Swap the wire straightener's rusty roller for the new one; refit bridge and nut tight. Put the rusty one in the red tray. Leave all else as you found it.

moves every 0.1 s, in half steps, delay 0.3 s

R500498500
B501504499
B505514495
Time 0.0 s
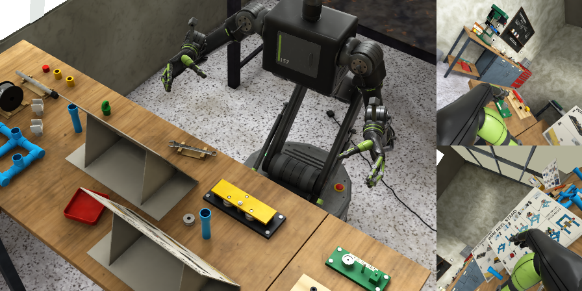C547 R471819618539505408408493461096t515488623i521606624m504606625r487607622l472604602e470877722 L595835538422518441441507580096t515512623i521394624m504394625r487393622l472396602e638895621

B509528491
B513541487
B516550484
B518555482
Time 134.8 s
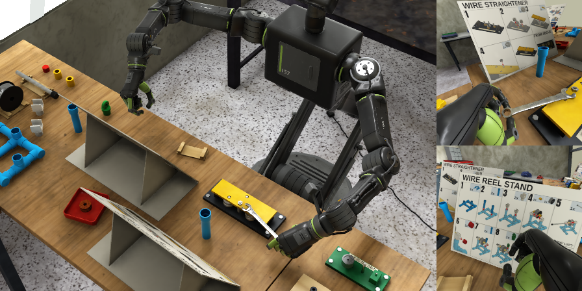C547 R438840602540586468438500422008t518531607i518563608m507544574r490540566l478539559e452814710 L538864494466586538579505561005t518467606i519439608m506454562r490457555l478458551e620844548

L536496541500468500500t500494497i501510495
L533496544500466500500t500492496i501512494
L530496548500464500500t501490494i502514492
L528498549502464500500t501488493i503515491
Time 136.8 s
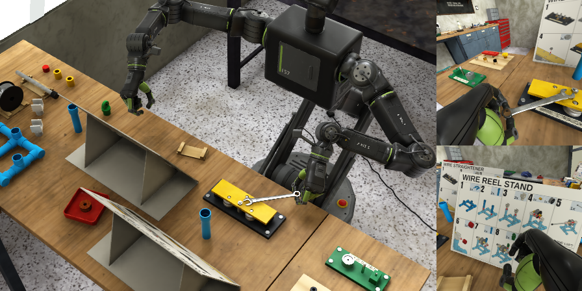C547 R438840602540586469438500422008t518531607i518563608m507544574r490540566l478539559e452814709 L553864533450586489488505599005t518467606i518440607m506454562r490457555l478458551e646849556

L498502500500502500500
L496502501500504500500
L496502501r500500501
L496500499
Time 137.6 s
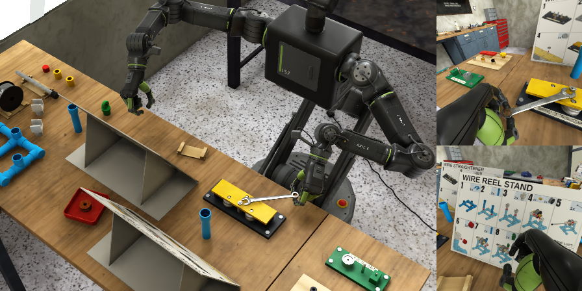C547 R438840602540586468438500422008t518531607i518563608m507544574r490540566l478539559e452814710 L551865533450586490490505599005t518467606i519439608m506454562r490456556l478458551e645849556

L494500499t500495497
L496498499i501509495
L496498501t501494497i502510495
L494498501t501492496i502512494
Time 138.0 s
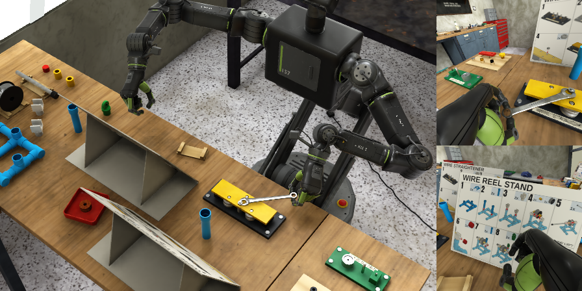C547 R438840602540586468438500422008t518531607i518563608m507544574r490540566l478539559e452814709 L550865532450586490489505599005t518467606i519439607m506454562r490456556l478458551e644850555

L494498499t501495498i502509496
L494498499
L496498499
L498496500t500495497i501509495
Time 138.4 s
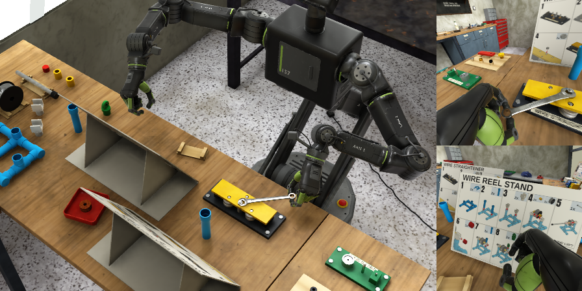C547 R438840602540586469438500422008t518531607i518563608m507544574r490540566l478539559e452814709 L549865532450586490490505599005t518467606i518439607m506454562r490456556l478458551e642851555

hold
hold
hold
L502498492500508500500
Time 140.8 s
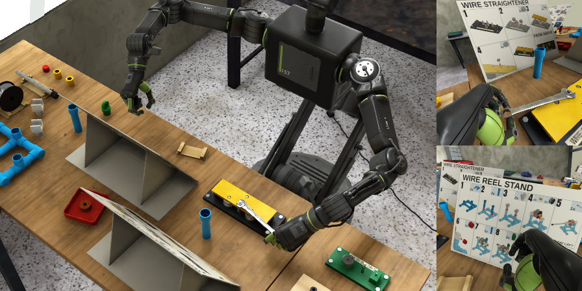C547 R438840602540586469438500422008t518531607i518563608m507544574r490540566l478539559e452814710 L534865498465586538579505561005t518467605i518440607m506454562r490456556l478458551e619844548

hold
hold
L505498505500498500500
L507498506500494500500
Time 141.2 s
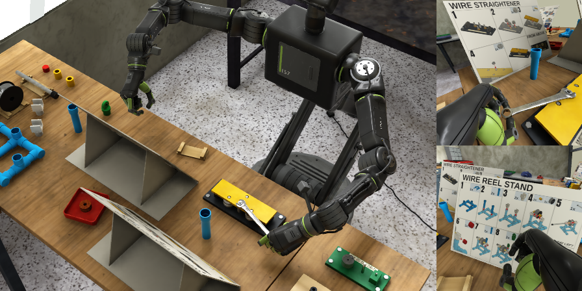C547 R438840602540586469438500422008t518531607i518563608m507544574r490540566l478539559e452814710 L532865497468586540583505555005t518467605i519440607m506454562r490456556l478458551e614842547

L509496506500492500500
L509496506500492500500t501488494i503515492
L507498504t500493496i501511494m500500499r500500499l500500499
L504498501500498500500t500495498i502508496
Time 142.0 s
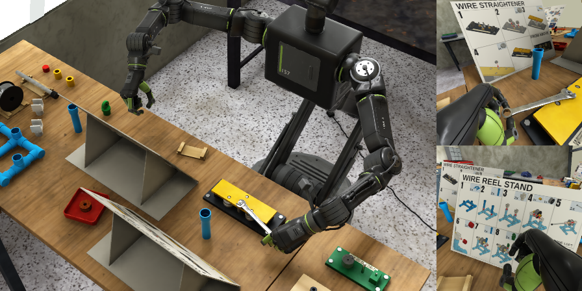C547 R438840602540586468438500422008t518531607i518563608m507544574r490540566l478539559e452814710 L534865498465586538580505560005t518467606i518439608m506454562r490456555l477458550e618844548

L507498497
hold
hold
hold
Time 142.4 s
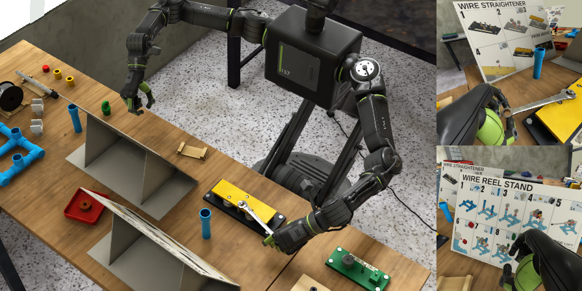C547 R438840602540586469438500422008t518531607i518563608m507544574r490540566l478539559e452814710 L535865497465586538580505560005t518467606i519439608m506454563r490456555l478458550e618843548

L506498499
L509498496
L513498495500498500500
L515496495
L517496496500496500500
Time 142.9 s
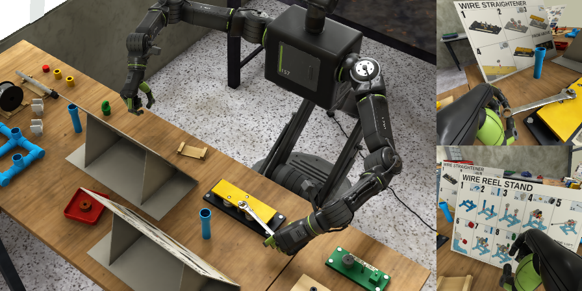C547 R438840602540586469438500422008t518531607i518563608m507544574r490540566l478539559e452814710 L536865496466586538580505560005t518467606i519439608m506454563r490456555l478458550e619843547

L517496498500494500500
L517496506500490500500
L521496517500484500500e553504510
L529494527500476500500
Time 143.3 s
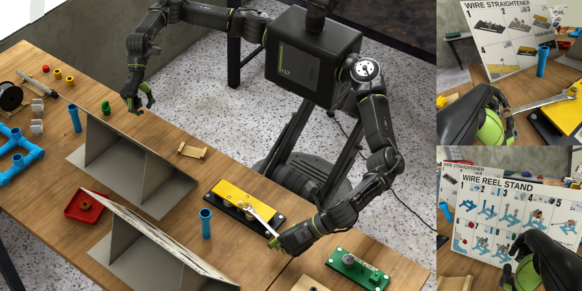C547 R438840602540586469438500422008t518531607i518563608m507544574r490540566l478539559e452814710 L539864495464586537578505562005t518467606i519439608m506454563r490456555l478458550e621844548

L533496534500470500500
L534496540500466502500i501510494r500500501
L533496546500466502500t501492496i502512493
L530496550502466500500t501490495i502514492
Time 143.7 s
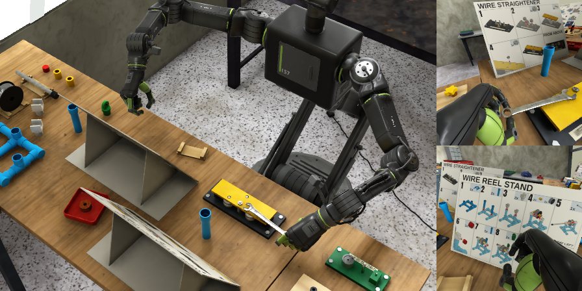C547 R438840602540586469438500422008t518531607i518563608m507544574r490540566l478539559e452814710 L544864500459586530566505575005t518467606i519439608m506454563r490456555l478458550e636844551

L524498550502466500500t501488493i503515491
L521498552502466500500t502486492i504517490
L519498553502466500500t502484491i504518489
L515496554502464500500
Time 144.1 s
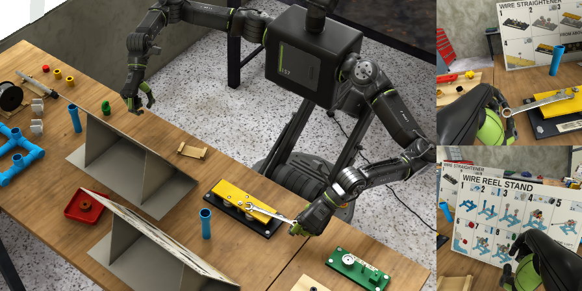C547 R438840602540586468438500422008t518531607i518563608m507544574r490540566l478539559e452814710 L551864511451586517541506591005t518467605i518440607m506454563r490456556l478458550e651842556

L513498554500464498500
L508498555500464498500
L504498554502466500500
L499498551502466500500
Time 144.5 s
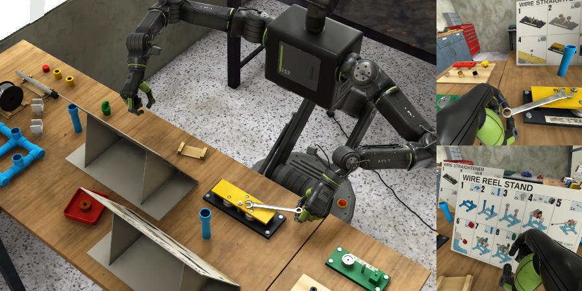C547 R438840602540586469438500422008t518531607i518563608m507544574r490540566l478539559e452814710 L554864522449586503515506599005t519467605i518440607m506454563r490456556l478458550e656840559

L496498548500470498500
L494500538500476498500
L492500525502484500500
L495500513502492500500t501486492i504517490
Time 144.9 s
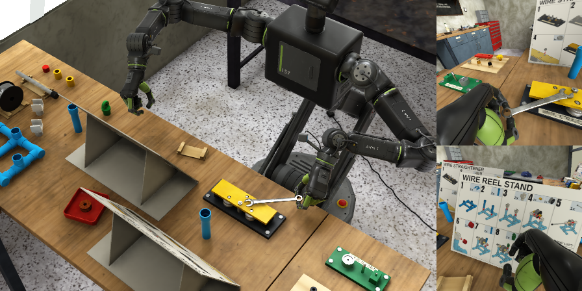C547 R438840602540586469438500422008t518531607i518563608m507544574r490540566l478539559e452814709 L553864532449586490491506599005t519467605i518440607m506454563r490456556l478458550e650845557

Lt500490495i503513493m500500499r499500499
L502498502500500498500t499495498i501509496
Li501509496
L500498500500500500500t500495497
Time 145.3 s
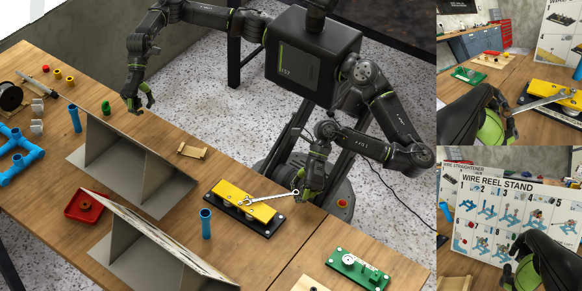C547 R438840602540586469438500422008t518531607i518563608m507544574r490540566l478539559e452814710 L552864534449585488485505599005t519467606i519440607m506454562r490457556l478458550e645848555

Li502509495m500500501
L502500502500494500500e491498496
L501500506500488500500
L499500506500486500500
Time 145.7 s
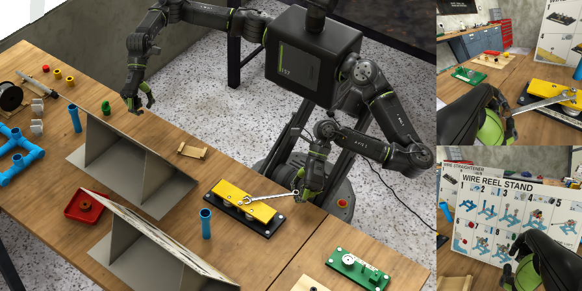C547 R438840602540586468438500422008t518531607i518563608m507544574r490540566l478539559e452814710 L552864534450586488485505599005t517468606i518440608m506454562r489457555l478458550e645848555

L499500506500488500500
L499500504498492500500
L502498502
hold
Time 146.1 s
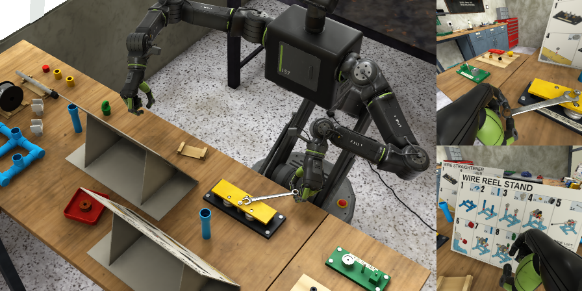C547 R438840602540586468438500422008t518531607i518563608m507544574r490540566l478539559e452814710 L552865535451586483476505597005t517467606i519440608m506454563r489457555l478458550e640850554

hold
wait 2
L502500500
L502500498
L502500498
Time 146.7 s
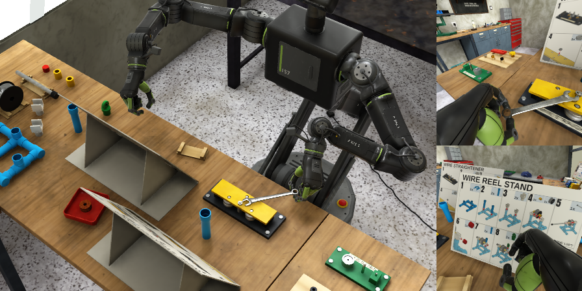C547 R438840602540586468438500422008t518531607i518563608m507544574r490540566l478539559e452814710 L552865535452586482474506597005t517467606i519440608m506454563r489457555l478458550e639850554

hold
hold
hold
L500496500502504500500
L498496498500508500500
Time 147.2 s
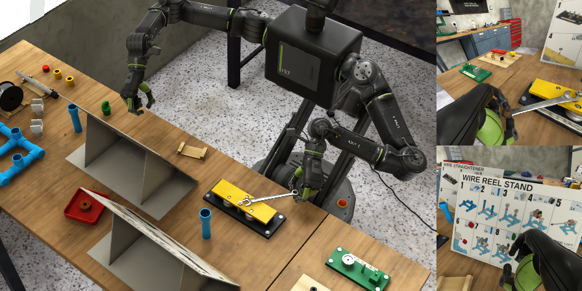C547 R438840602540586468438500422008t518531607i518563608m507544574r490540566l478539559e452814710 L552865535452586482474506597005t517467606i519440608m506454563r489457555l478458550e640850554

L497496497500506500500
L497498497
L494498499
L494498499
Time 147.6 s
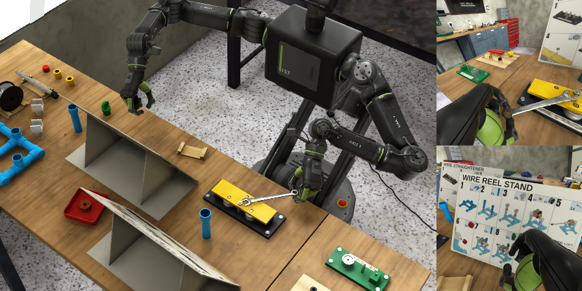C547 R438840602540586468438500422008t518531607i518563608m507544574r490540566l478539559e452814710 L551865534451586484478505597005t517467606i519440608m506454563r489457555l478458550e641850554

L494498499
L496498499
L496498499
L497498497
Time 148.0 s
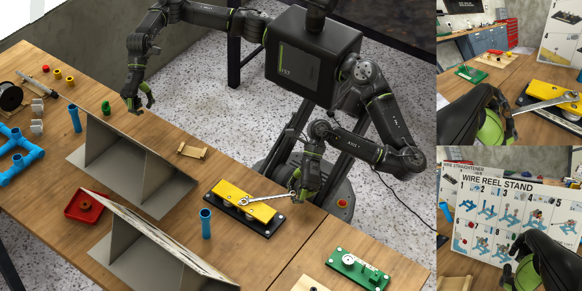C547 R438840602540586468438500422008t518531607i518563608m507544574r490540566l478539559e452814710 L550865534451586484478505597005t517467606i519440608m506454563r489457555l478458550e639850554

L497498497
L494498499
L494498499
L496498499
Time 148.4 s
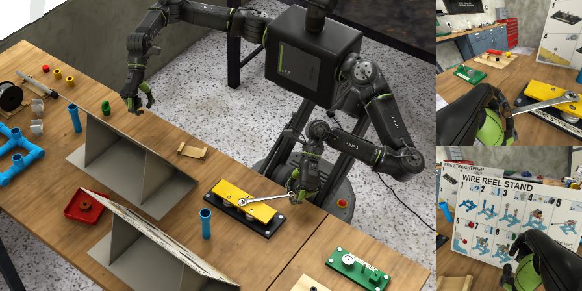C547 R438840602540586468438500422008t518531607i518563608m507544574r490540566l478539559e452814710 L549865533451586484478505597005t517467606i519440608m506454563r489457555l478458550e638850553

hold
hold
Lt502495498
hold
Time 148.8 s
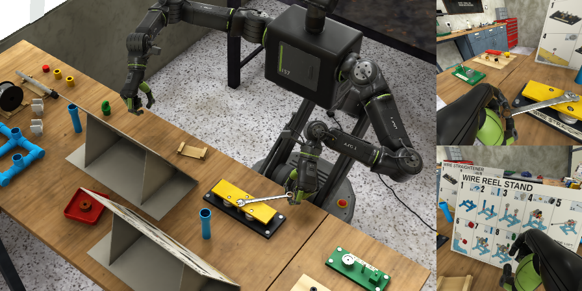C547 R438840602540586468438500422008t518531607i518563608m507544574r490540566l478539559e452814710 L547865533451586484478505597005t517467606i519440608m506454563r489457555l478458550e637851553

L501498496500504500500
L503498488500510502500
L502498480500516502500t502492496i502511494
L504498472500520500500t502493496i502510494
L501498466500526500500t502495497i501509495
L500498461500530500500
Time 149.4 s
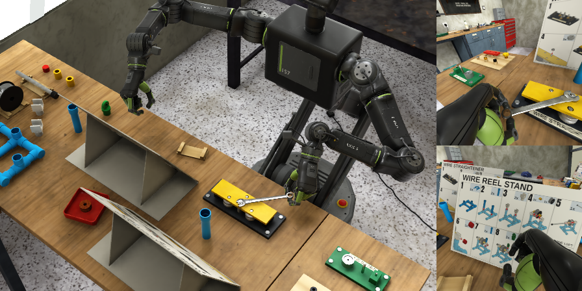C547 R438840602540586468438500422008t518531607i518563608m507544574r490540566l478539559e452814709 L548865531450586488485505599005t518468606i519440608m506454563r489457555l478458550e641849554

L497496458500532500500
L495496458500532502500t501494497i501510495
L493496457500532502500t501491496i502511494
L489498459498532502500t502489495i503513493
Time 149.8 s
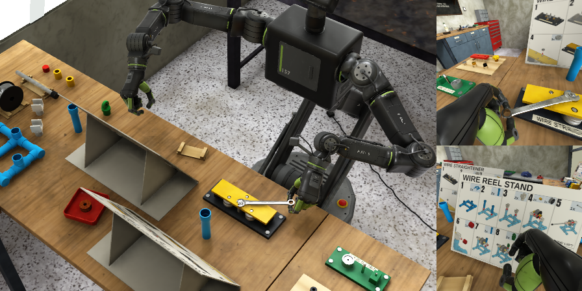C547 R438840602540586468438500422008t518531607i518563608m507544574r490540566l478539559e452814709 L548865524449586498504505600005t518468606i518440608m506454563r489457555l478458550e648845556

L486498460498532502500t502487493i503515491
L484498462500532500500t503485492i503517489
L481496463500530500500t501489495i500513492e470494485
L481496465498528502500t501494497i500509495m500500499
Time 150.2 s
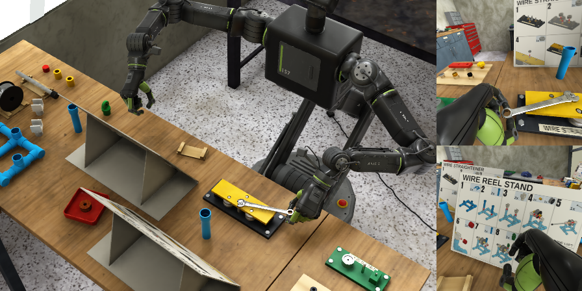C547 R438840602540586469438500422008t518531607i518563608m507544574r490540566l478539559e452814709 L545865514450586512532505595005t518468606i521440608m506454563r489457555l478458550e648844555

L482498471498526502500t501493497i502510495
L485498476498524500500t502490495i503512493
L486498481498518500500t502488494i503514492
L487498485500514500500t502486492i503516490m500500501
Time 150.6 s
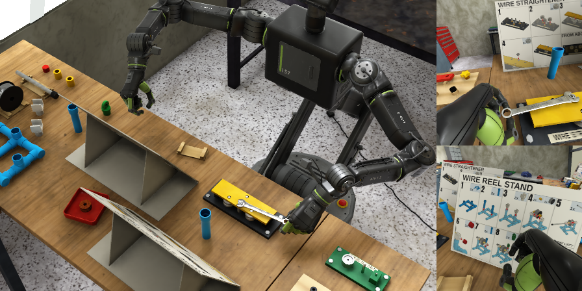C547 R438840602540586468438500422008t518531607i518563608m507544574r490540566l478539559e452814709 L541865507453585523552506585005t518468606i518440608m506454562r489457555l478458550e641844552

L492498492500510500500t502484491i501517488
L497496497t502483491i502518488
Li504517489
hold
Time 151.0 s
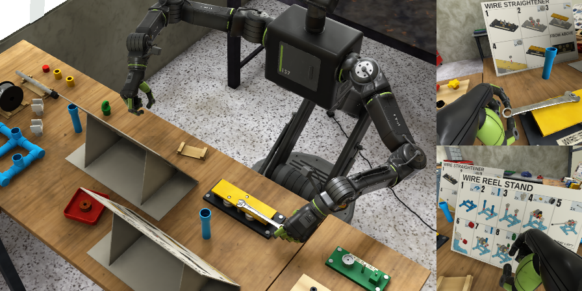C547 R438840602540586469438500422008t518531607i518563608m507544574r490540566l478539559e452814710 L539865503456585528562506578005t518468606i518441607m506454562r489457555l478458550e636844551

hold
L498500500500502500500
L495498497500504500500
L493498494500506500500
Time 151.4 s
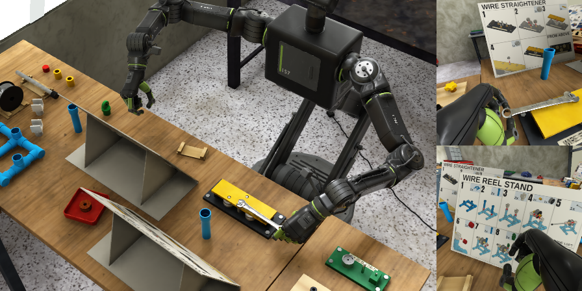C547 R438840602540586468438500422008t518531607i518563608m507544574r490540566l478539559e452814710 L539864503456585528562506578005t518468606i518441607m506454563r489457555l478458550e635844551

L493498492498508498500
L492498492498508498500
L491498494500508500500
L493498494500508500500
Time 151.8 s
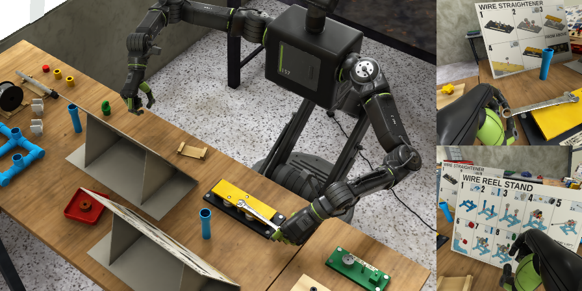C547 R438840602540586468438500422008t518531607i518563608m507544574r490540566l478539559e452814710 L537865502458585530566506575005t518468606i518441607m506454563r489457555l478458550e632844550

L493498494500508500500
L491498494500508498500
L491498494500508498500
L491498494500508500500
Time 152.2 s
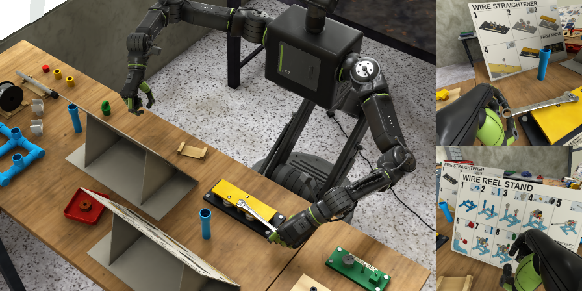C547 R438840602540586469438500422008t518531607i518563608m507544574r490540566l478539559e452814710 L536864500460585533571506570005t518468606i518441607m506454563r489457555l478458550e628844549

L491500494498508500500
L489498494498508498500
L489498494500508498500
L491498494500508500500
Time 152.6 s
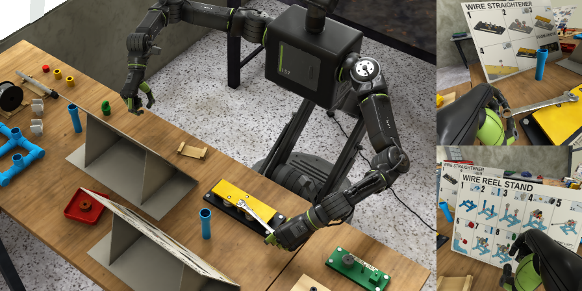C547 R438840602540586469438500422008t518531607i518563608m507544574r490540566l478539559e452814710 L534865498462586536576506565005t518468606i518441607m506454563r489457555l478458550e623844548

L491498496500508500500
L491498496500508498500
L489498495500508498500
L489498495500508500500
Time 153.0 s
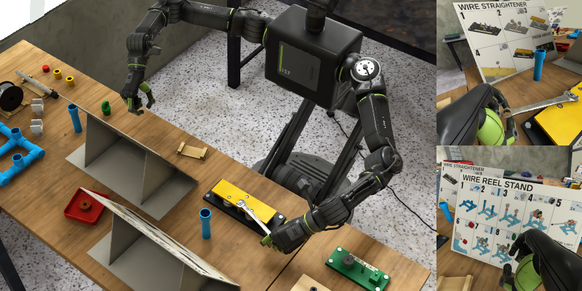C547 R438840602540586468438500422008t518531607i518563608m507544574r490540566l478539559e452814710 L532865497465585538580506560005t518468606i518441607m506454563r489457555l478458550e617842547

L489498495500508500500
L489498495498508498500
L488498497498508498500
L488498497500508500500
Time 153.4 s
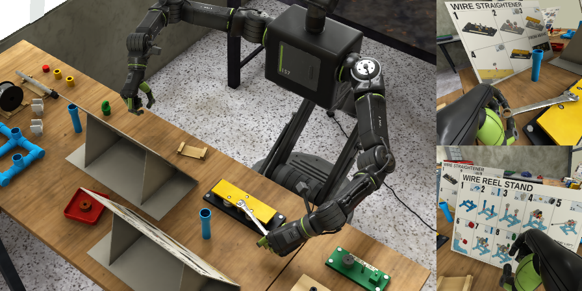C547 R438840602540586469438500422008t518531607i518563608m507544574r490540566l478539559e452814710 L530864496467585541584506554005t518468606i518441607m506454563r489457555l478458550e611840547

L488498497500508500500
L488498497500508498500
L488496497500508498500
L487496495498508498500
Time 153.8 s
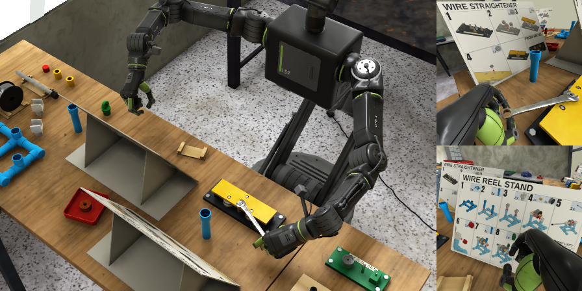C547 R438840602540586469438500422008t518531607i518563608m507544574r490540566l478539559e452814710 L528865495469585542587507550005t518468606i518441607m506454563r489457555l478458550e604837547

L486498497498508498500
L491498502500506498500
L497498505e461466510
Le478480507
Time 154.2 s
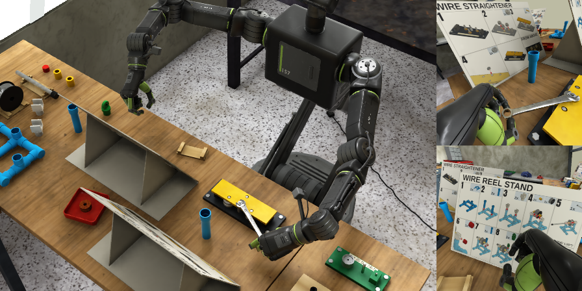C547 R438840602540586468438500422008t518531607i518563608m507544574r490540566l478539559e452814710 L525865493473586544590506544005t518468606i518441607m506454563r489457555l478458550e593829548

Le482484506
Le482484506
Le482484506
Le482484506
L499498506500502500500e483486504
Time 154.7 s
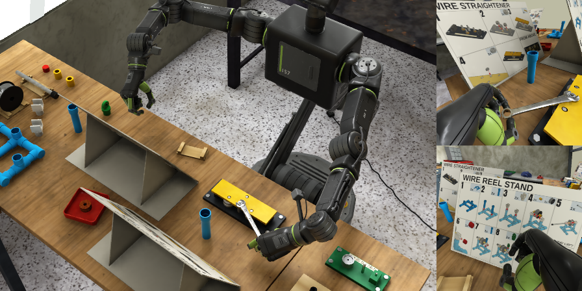C547 R438840602540586469438500422008t518531607i518563608m507544574r490540566l478539559e452814710 L525864493473586544590506543005t518468606i518441607m506454563r489457555l478458550e590827549

hold
L501496504500500498500e502502498
L507498504e526520493
L511498505500498498500e535530489
L516498503t502483490
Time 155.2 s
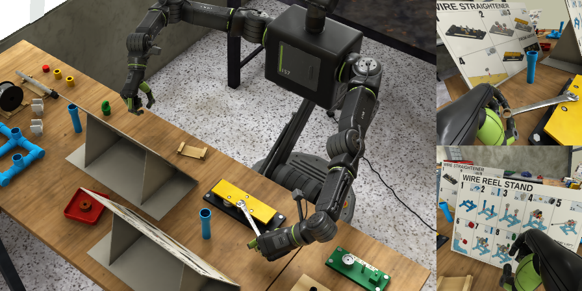C547 R438840602540586468438500422008t518531607i518563608m507544574r490540566l478539559e452814710 L525864493473585544590506542005t518468606i518441607m506454563r489457555l478458550e589826549

L516498501500498498500t501485491i503516490
Lt501484491
L508498500t501483490i504517489
L506498499t501485492i502516490
